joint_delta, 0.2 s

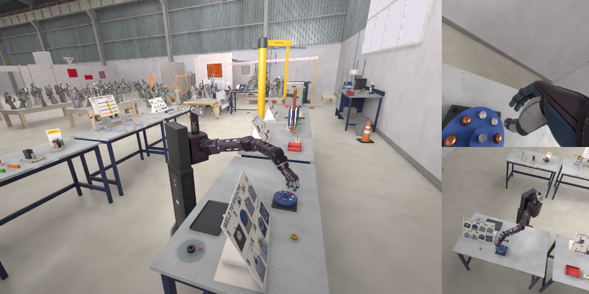R joints 113 54 81 47 -93 -57 -22, 216 -786 126, 0 0 -100, 12 -99 0, 21, tips 13 23 104, 20 56 106, 5 57 106, -9 34 55, -18 33 49. Torso joints 562. Base. Camera -632 -1392 743, 51 78 -35, 83 -56 -4

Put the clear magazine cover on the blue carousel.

R501498500504501500497499t500500500i500501500m499501500r500500500l501500500 B492502507
